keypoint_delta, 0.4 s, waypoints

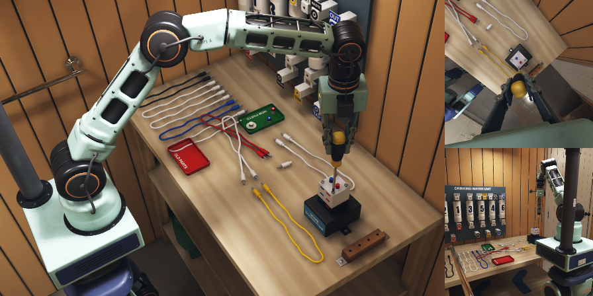R 191 874 870, 0 100 1, 100 0 -1, 28. Base. Camera 2037, -6 70 71, 100 9 0

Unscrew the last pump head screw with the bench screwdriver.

R500506501531500486468500509 B500500500
